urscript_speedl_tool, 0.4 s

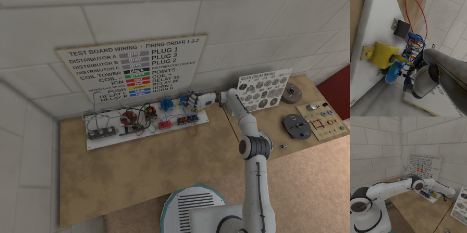R 177 885 588, -74 30 61, -63 3 -78, 0, tips 23 52 155, 26 77 158, 10 64 89, -14 61 79, -31 59 72. Base. Camera 989, 10 89 44, 99 -11 0

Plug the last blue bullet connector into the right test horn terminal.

speedl(in_tool([0.022, -0.001, 0.007, 0.00, 0.00, 0.00]), a=5)
rq_move(255)
set_thumb([0.005, 0.020, -0.013])
set_index([0.005, -0.021, -0.016])
set_middle([0.000, 0.000, 0.000])
set_ring([0.000, 0.000, 0.000])
set_little([0.000, 0.000, 0.000])
set_base([0.000, 0.000, 0.000])
